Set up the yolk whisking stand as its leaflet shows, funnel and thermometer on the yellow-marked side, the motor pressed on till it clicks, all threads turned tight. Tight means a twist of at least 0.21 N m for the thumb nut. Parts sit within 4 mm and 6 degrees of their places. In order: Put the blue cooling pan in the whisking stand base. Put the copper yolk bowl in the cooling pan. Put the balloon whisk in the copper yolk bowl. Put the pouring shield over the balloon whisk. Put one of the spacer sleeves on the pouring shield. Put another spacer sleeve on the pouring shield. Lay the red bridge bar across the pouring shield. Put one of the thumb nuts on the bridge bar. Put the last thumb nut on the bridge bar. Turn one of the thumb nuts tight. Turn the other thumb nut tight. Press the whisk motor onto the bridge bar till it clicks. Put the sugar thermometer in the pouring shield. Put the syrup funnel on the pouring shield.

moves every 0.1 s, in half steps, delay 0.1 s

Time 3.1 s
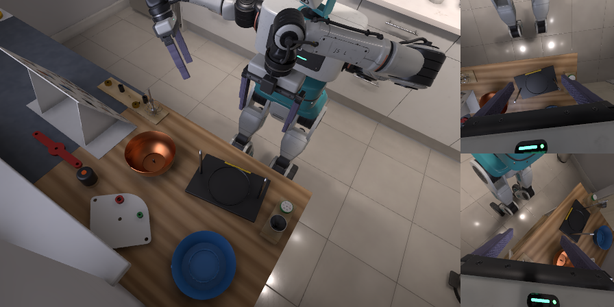C558 R478656434540588475502472404128e455629519 L536640370500600500584500446128e609585365

R519502473514506506500e486476454 Le500506498
R517500475514506510500e488474454
R513498478514506510500e493466460
R507498482512508512500e497460466
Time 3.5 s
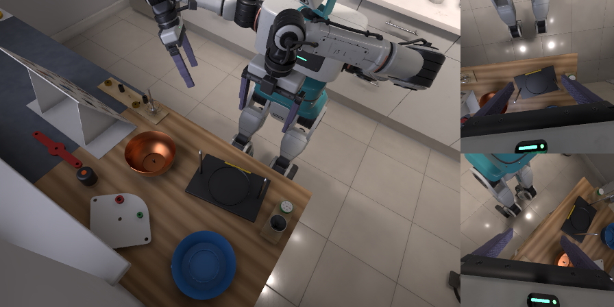C558 R482656428535592484498484401128e452623506 L536640370500600500584500446128e609586365

R504496486512510514500e499462470
R500496490513510516500e501460472
R496494492511510516500e505458476
R492494494511512516500e507456482
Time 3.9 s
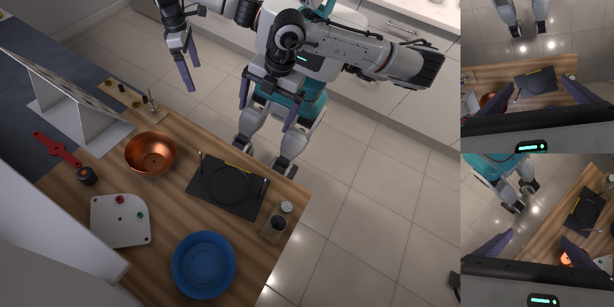C558 R483656425525596490493492401128e452616501 L536640370500600500584500446128e609585365

R490494496509512516500e508462486
R490492498509512516500e510460488
R488492500507512516500e510466490
R486492500506510514500e510470492
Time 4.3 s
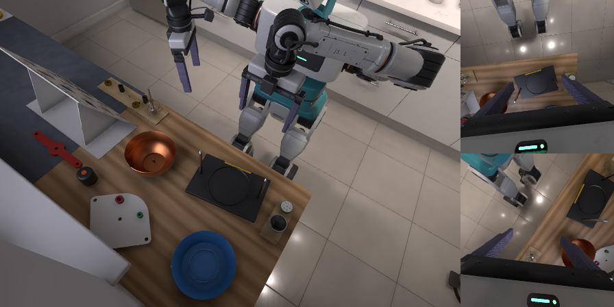C558 R481654424511599496483498401128e454605497 L535640370500600500584500446128e609586365

R488492502504508512500e510472494
R490492502504508510500e508476500
R492494502502508508500e508480498
R492496500502506506500e506486498
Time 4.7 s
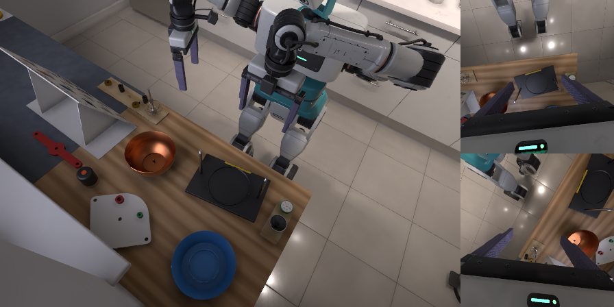C558 R478652425503600499477500403128e456600496 L536640370500600500584500446128e609586365

R494496500502504504500e504490498
hold
hold
hold
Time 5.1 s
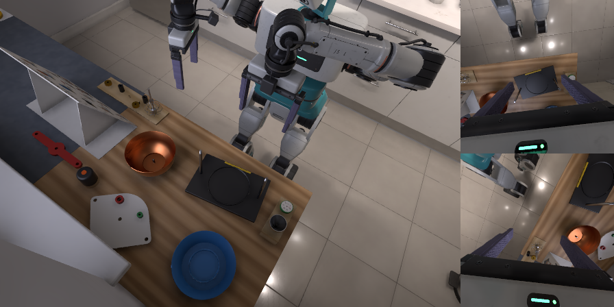C558 R477651425500600500474500403128e457599496 L536640370500600500584500446128e609586365

L493518478498516496460
L486538454494532492460
L480554437490544488460
L476562427486552488500
